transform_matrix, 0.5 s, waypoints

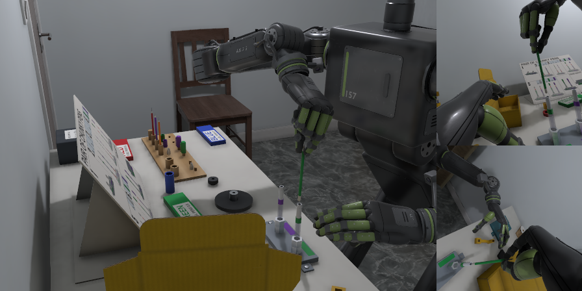R 396 97 254, 34 9 -93, -8 99 7, 0, tips 15 38 125, 16 55 126, 7 44 70, -10 40 62, -20 38 57. L 397 201 122, 42 -67 -61, -74 14 -66, 96, tips 15 12 123, 21 -106 124, 4 -106 125, -13 -107 122, -28 -104 102. Base. Camera 967 656 600, -51 -76 -40, -83 56 -1
right matrix: -0.935 -0.080 0.344 0.396 -0.051 0.994 0.094 0.097 -0.350 0.071 -0.934 0.254; gripper: 0.000; thumb: 0.015 0.038 0.125; index: 0.016 0.055 0.126; middle: 0.007 0.044 0.070; ring: -0.010 0.040 0.062; little: -0.020 0.038 0.057
left matrix: -0.524 -0.743 0.417 0.397 -0.728 0.136 -0.672 0.201 0.442 -0.656 -0.612 0.122; gripper: 0.096; thumb: 0.015 0.012 0.123; index: 0.021 -0.106 0.124; middle: 0.004 -0.106 0.125; ring: -0.013 -0.107 0.122; little: -0.028 -0.104 0.102
base: 0.000 0.000 0.000

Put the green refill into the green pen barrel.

right matrix: -0.935 -0.080 0.344 0.396 -0.051 0.994 0.094 0.095 -0.350 0.070 -0.934 0.246; thumb: 0.016 0.045 0.123; index: 0.017 0.049 0.124; middle: 0.007 0.044 0.071; ring: -0.010 0.040 0.063; little: -0.020 0.038 0.058
left matrix: -0.524 -0.742 0.418 0.396 -0.729 0.137 -0.670 0.200 0.440 -0.657 -0.613 0.122
